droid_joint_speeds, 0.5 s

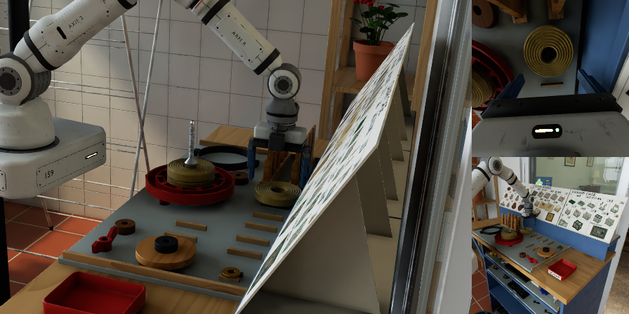R joints -16 44 87 0 48 98, 646 173 88, 0 0 -100, 99 15 0, 110. Torso joints 549. Base. Camera 1110 -1098 604, -39 86 -33, 90 43 6

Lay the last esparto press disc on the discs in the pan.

[0.00, 0.03, 0.00, 0.00, -0.02, 0.02, 0.00, 0.000, 0.000, 0.000, 0.000]
